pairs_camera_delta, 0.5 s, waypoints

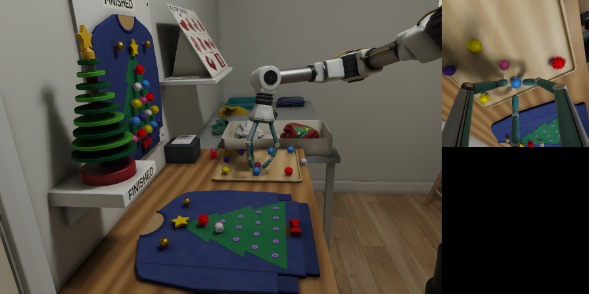R 120 59 1090, -11 99 13, 35 16 -92, 39, tips 0 -26 199, 23 13 199, -22 13 200. Base. Camera 1281, -6 -94 -32

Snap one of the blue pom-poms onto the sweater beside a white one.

position x=+3 y=+13 z=+4 grip=-11 thumb thumb_x=+0 thumb_y=+5 thumb_z=+0 index index_x=-4 index_y=-2 index_z=+0 middle middle_x=+4 middle_y=-2 middle_z=+0 | base forward=+0 left=+0 turn_left=+0.0
